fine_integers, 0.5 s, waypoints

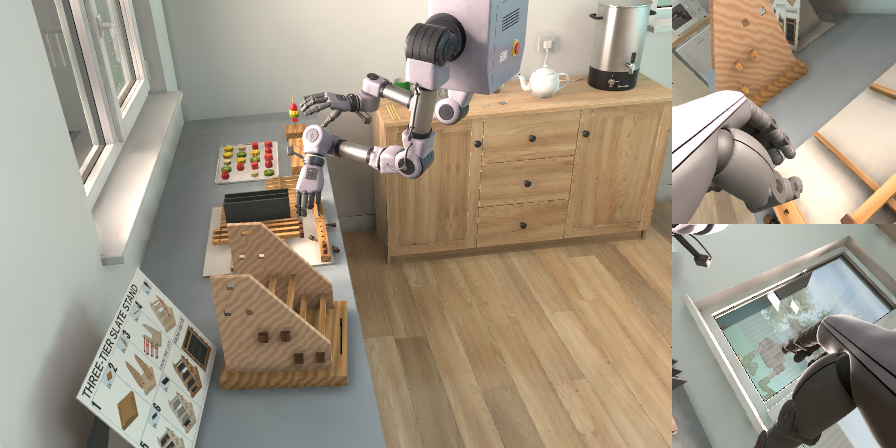R 597 -8 284, 64 57 -51, 2 66 75, 96, tips 15 -12 123, 26 105 124, 5 106 125, -16 106 122, -40 102 103. L 400 345 146, 12 6 -99, 44 -90 -1, 20, tips 15 -29 124, 22 -63 126, 5 -66 125, -11 -40 66, -27 -38 59. Base. Camera -690 1691 1083, 51 -70 -50, -83 -56 -6
59688,-754,28430,3937,22677,10240,9600,1501,-1209,12305,2592,10546,12442,500,10636,12531,-1610,10622,12173,-3973,10204,10317,40018,34476,14570,-30205,-6919,-2078,2039,1488,-2901,12416,2189,-6325,12555,500,-6555,12493,-1131,-4021,6609,-2713,-3799,5896,0,0,0

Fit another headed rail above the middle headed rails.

59699,-753,28440,3924,22684,10255,9600,1499,-1201,12307,2592,10539,12445,500,10631,12533,-1610,10615,12175,-3972,10200,10320,46097,32820,10989,-29090,-10307,-2066,1801,1537,-3028,12382,2158,-6350,12529,500,-6356,12490,-1132,-4003,6607,-2714,-3798,5965,1,-1,0
